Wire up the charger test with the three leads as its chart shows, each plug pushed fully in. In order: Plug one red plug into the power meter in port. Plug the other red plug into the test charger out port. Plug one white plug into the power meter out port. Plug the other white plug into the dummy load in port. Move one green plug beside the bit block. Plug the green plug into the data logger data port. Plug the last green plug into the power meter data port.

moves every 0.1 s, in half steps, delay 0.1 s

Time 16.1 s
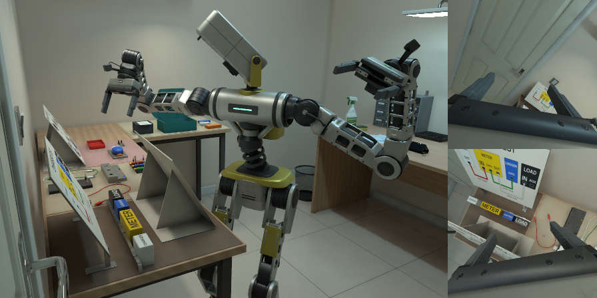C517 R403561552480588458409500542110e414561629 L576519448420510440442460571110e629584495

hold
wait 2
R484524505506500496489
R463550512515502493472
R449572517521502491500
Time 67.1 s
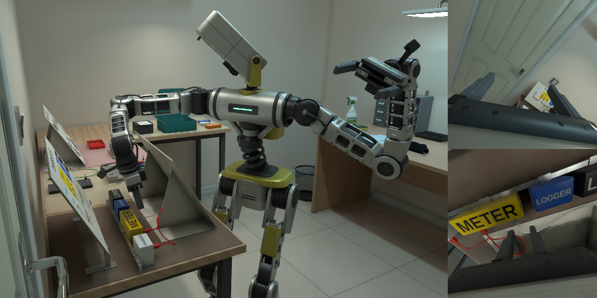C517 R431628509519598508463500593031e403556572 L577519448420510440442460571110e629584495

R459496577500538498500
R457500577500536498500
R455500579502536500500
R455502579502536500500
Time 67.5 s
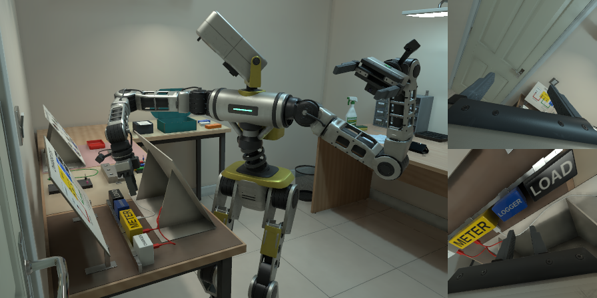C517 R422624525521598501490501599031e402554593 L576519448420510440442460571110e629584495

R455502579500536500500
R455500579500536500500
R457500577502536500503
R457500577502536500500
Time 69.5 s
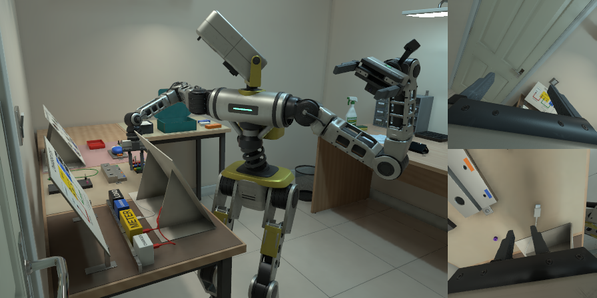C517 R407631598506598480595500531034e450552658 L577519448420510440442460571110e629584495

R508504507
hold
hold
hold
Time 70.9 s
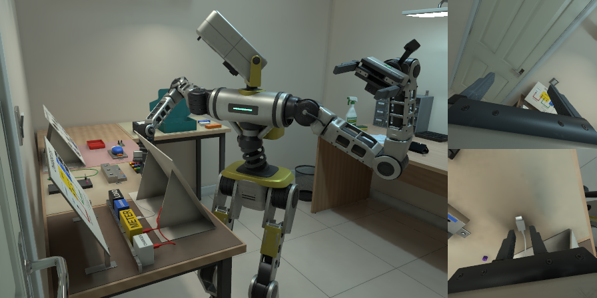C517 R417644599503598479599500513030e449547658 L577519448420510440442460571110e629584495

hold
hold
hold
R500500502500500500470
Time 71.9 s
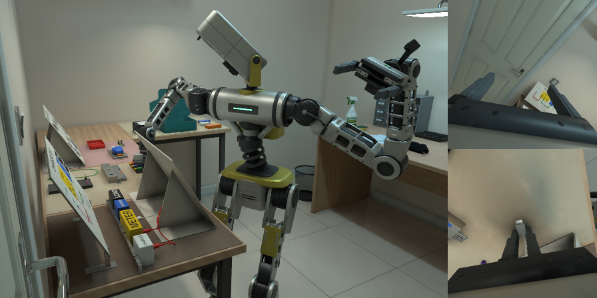C517 R417646599502598479599500512016e447547657 L576519448420510440442460571110e629584495

R479444479486486501500
R466434466482476501500e508498503
R455438455482470501500e490516497
R445450448482468501500e471528490
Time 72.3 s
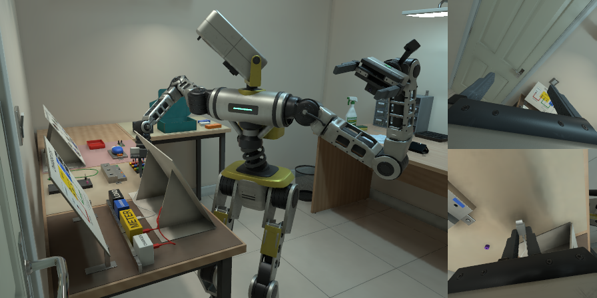C517 R413637595505596472597502522016e449546658 L577519448420510440442460571110e629584495

R445462446482466503500
R450470445484466503500
R458472445486466501500
R468476446488464499500
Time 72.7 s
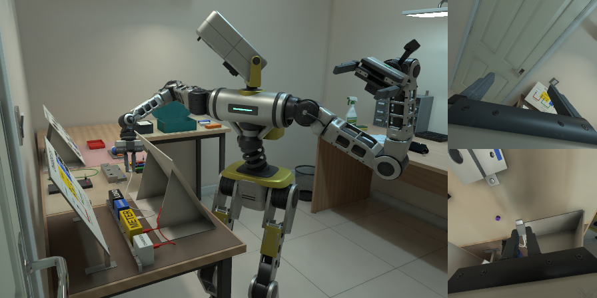C517 R402628583512592462589507546016e441551654 L577519448420510440442460571110e629584495

R481482449492464499500
R495486450494464502500
R507490450496464502500e460512465
R515494451496464502500
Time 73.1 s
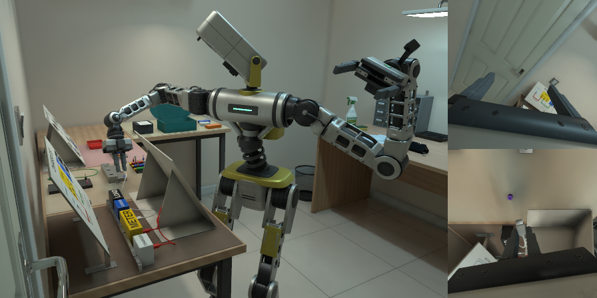C517 R397623572523589460573511567016e429553646 L576519448420510440442460571110e629584495

R517496451496462502500
R519496451498462502500
R521496451498464502500
R521498455500464502500
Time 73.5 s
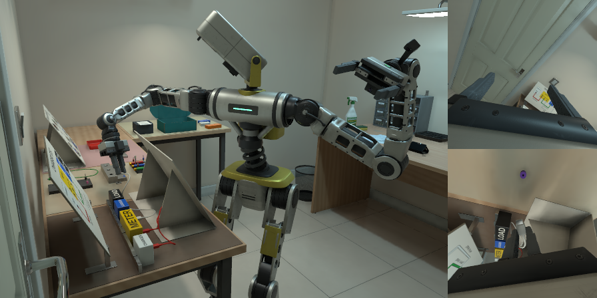C517 R401622561533588466551514585016e421555638 L576519448420510440442460571110e629584495

R521500457500462502500
R522502463502462504500
R522506469504464506500
R522510475505466508500
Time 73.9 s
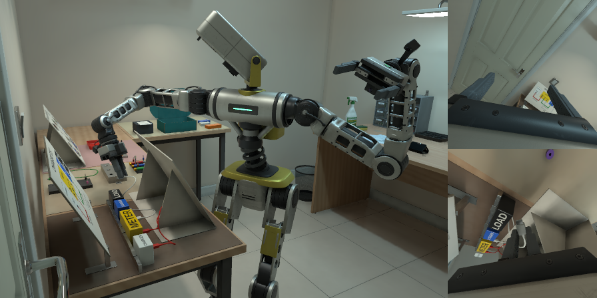C517 R406622552539589477525514596016e413554628 L576519448420510440442460571110e629584495

R521514479507466511500
R523516484507464511500
R523516484507464513500
R521516483505466512500
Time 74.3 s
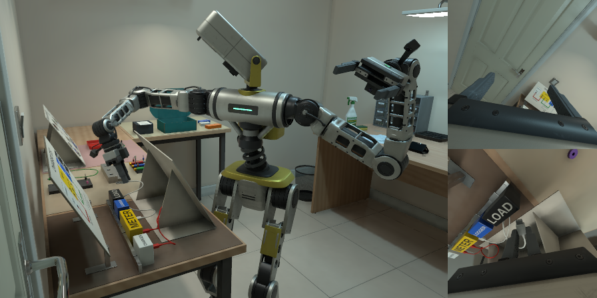C517 R411625547537593491497510599016e408555619 L576519448420510440442460571110e629584495

R521514483505466512500
R521514483505466514500
R519516483503466514500
R519524483501466512500e487498459
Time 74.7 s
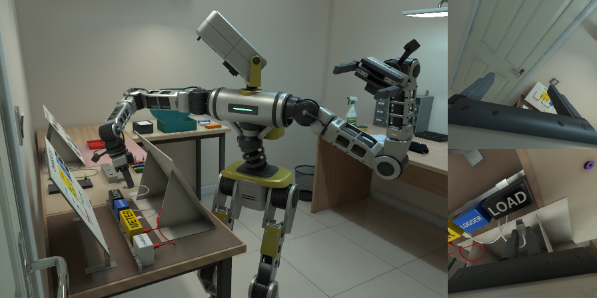C517 R416628543528596504471504596016e405555610 L576519448420510440442460571110e629584495

R517532485501470512500
R509540491499482508500
R502546496500492502500
R496534498
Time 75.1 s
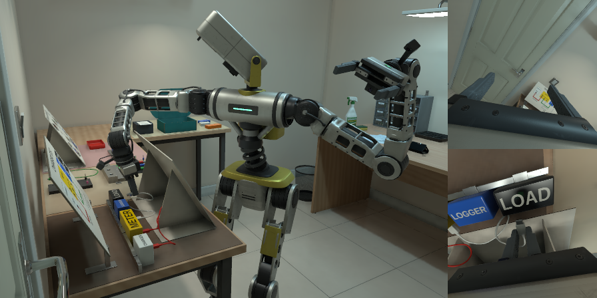C517 R419635540518598510451500587016e403556602 L577519448420510440442460571110e629584495

R492516495
hold
hold
R500500500
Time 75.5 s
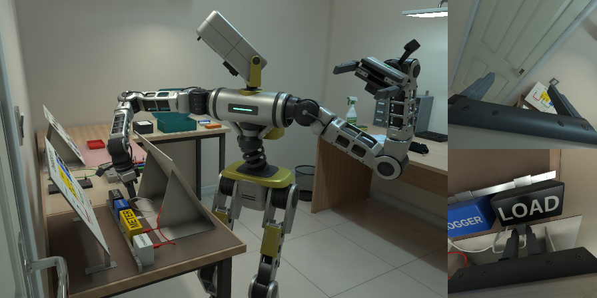C517 R418640540518598510451500587016e403557600 L576519448420510440442460571110e629584495

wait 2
R492500495
R483500491
R481500491
R483500491
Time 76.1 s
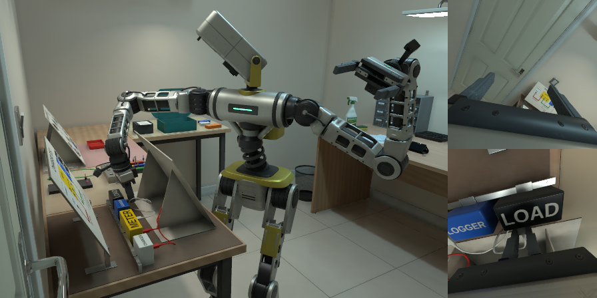C517 R416640539518598510451500587016e402557599 L576519448420510440442460571110e629584495

R481500489
R477500486
R479500489
R486500493
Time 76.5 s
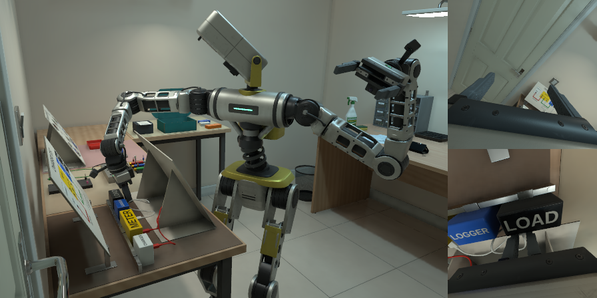C517 R414639538520597511450500587016e402557598 L577519448420510440442460571110e629584495

R496500498
R502500500
R504500502
hold
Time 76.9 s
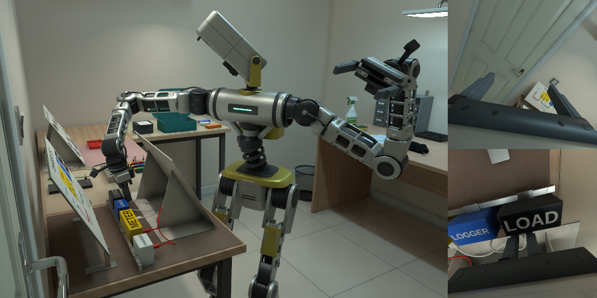C517 R414640537518598510451500587016e402557598 L576519448420510440442460571110e629584495

hold
R504500502502500500514
hold
hold
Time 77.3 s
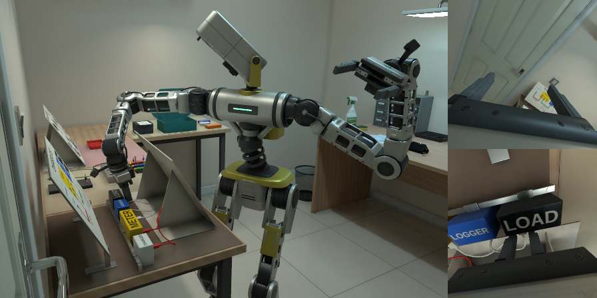C517 R414640538518598510451500587030e402557598 L576519448420510440442460571110e629584495

R500500500
R498484502
R498458506498502502500
R483440519495506508500
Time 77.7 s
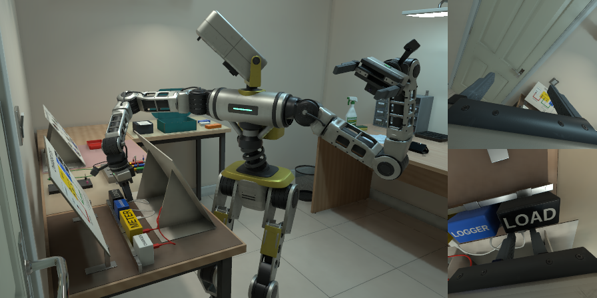C517 R414637538518598510451500587030e402557599 L576519448420510440442460571110e629584495

R459440537493508514500
R438456552491510517500
R424482563491512519500
R415498566491512521500
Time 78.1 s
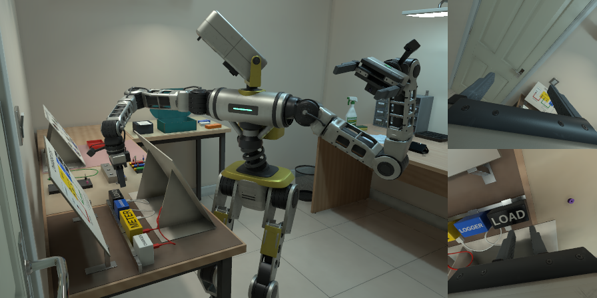C517 R404626547508600503457500590030e406554613 L577519448420510440442460571110e629584495

R413502566493512522500
R413502566493512522500
R413502566492510524500e536504555
R413500568492510524500e537508549
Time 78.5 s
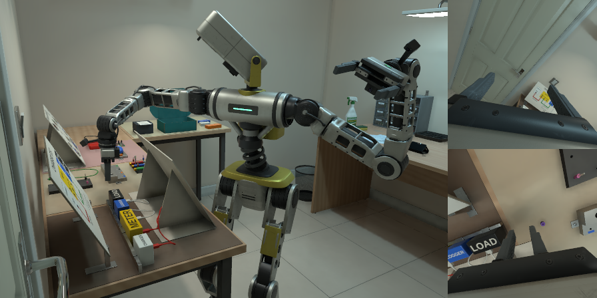C517 R385626561491600497465500594030e413554627 L577519448420510440442460571110e629584495

R413500566492512524500
R413500566492512524500
R413500568494512524500
R413500568494512526500e521502521
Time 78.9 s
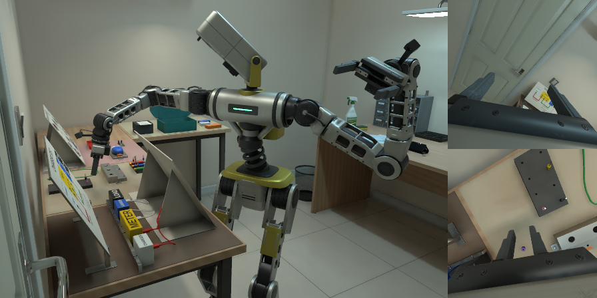C517 R366627576474596493473500596030e419555637 L576519448420510440442460571110e629584495

R413500568494512526500e517506517
R413500568496512524500e511506511
R412504564496510524500e498506498
R408510558497508522500e491504489
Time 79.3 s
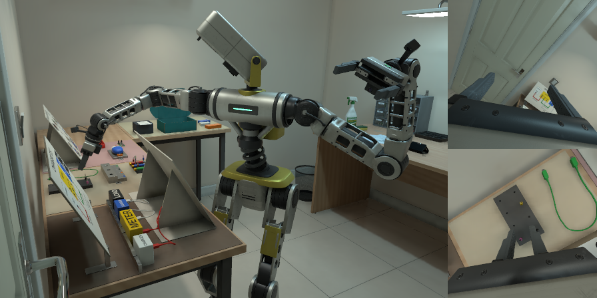C517 R347627591457590492482500598030e423556640 L577519448420510440442460571110e629584495

R404516552497506520500e478504474
R405522542497504518500
R406528534497502516500
R416526528499500514500
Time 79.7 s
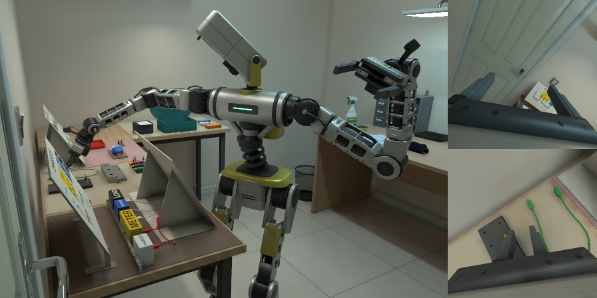C517 R326631601444583492486500599030e418556635 L577519448420510440442460571110e629584495

R432518522499500512500
R453512513499500508500
R472508506500500506500
R486504501
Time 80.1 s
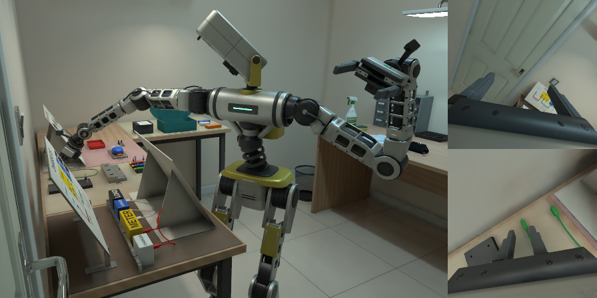C517 R313635606438578491486500599030e410556622 L576519448420510440442460571110e629584495

hold
hold
R500502500
hold
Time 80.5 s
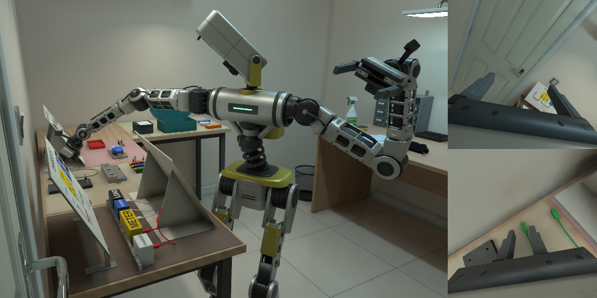C517 R312635606438578491486500599030e408556620 L577519448420510440442460571110e629584495

hold
hold
R490510497500500502500
R478522497500500506500
R474528496499500508500
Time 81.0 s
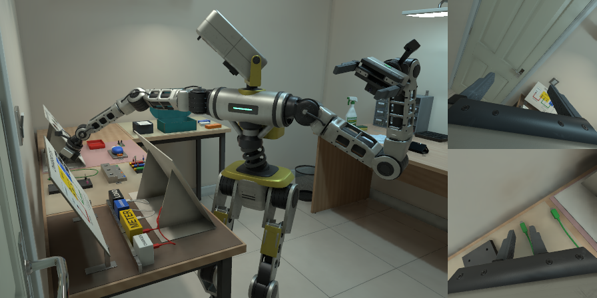C517 R311636606437577491486500599030e408557618 L577519448420510440442460571110e629584495

R478530499500500506500
R486528499500500504500
R494528500
R498520500
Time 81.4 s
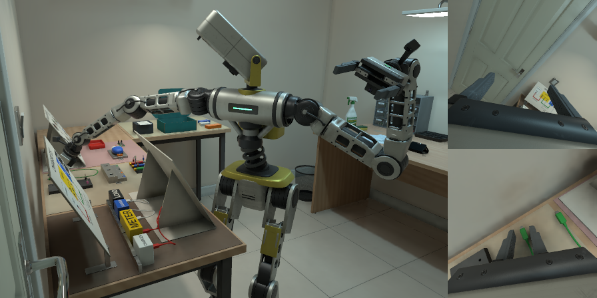C517 R307642605434575491486500599030e405564609 L576519448420510440442460571110e629584495

R500514500
hold
R500502500
hold
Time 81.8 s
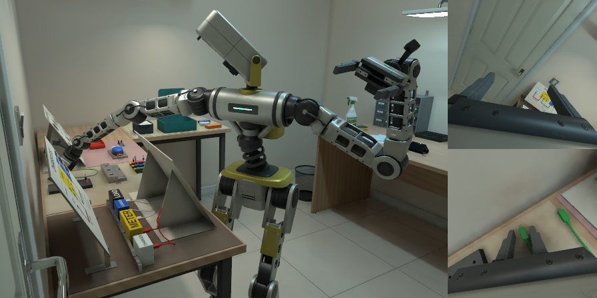C517 R307645605434575491486500599030e406569607 L576519448420510440442460571110e629584495

R500500500500500500470
hold
hold
hold
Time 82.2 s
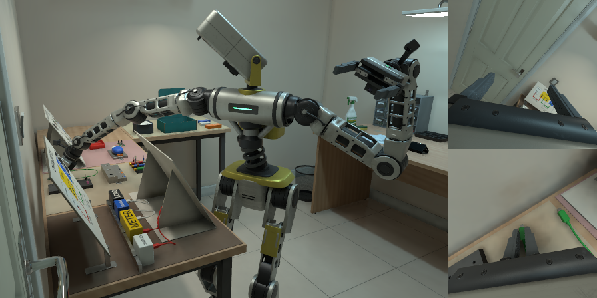C517 R307645605434574491486500599012e406569607 L576519448420510440442460571110e629584495

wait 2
R512470503500492500500
R528444506500482498500
R546442507500474496500
R556454504500466494500
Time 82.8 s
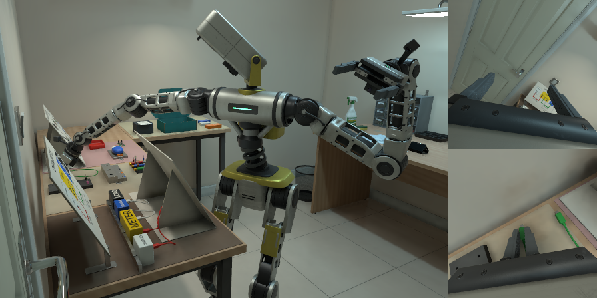C517 R309639606435575487480499598012e406560614 L576519448420510440442460571110e629584495

R558460502500462494500
R558460502500460494500e540472565 Le500500500
R560462500502460494500
R558462500502460494500
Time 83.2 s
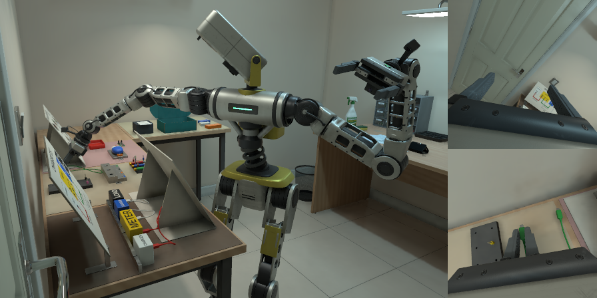C517 R321630607443577472455500589012e415553631 L576519448420510440442460571110e629584495

R556468498502460496500
R557476494502460496500
R555484488502460496500
R555490484502462496500
